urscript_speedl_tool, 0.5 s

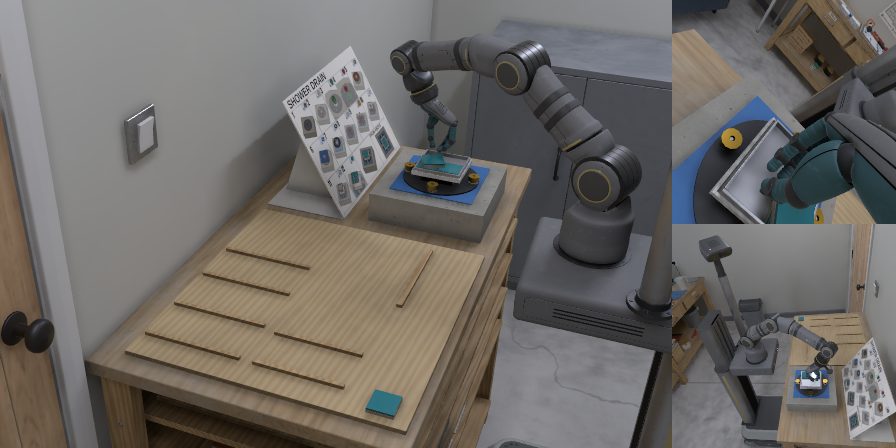R 250 804 1755, -12 99 6, 92 13 -38, 7, tips 13 28 105, 18 47 106, 3 47 106. Base. Camera 947, 1 50 86, 100 -2 0

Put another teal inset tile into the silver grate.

speedl(in_tool([-0.018, 0.000, -0.011, -0.07, -0.02, -0.19]), a=5)
rq_move(150)
set_thumb([0.000, -0.033, 0.000])
set_index([0.000, 0.042, 0.001])
set_middle([0.001, 0.034, -0.001])
set_base([0.000, 0.000, 0.000])
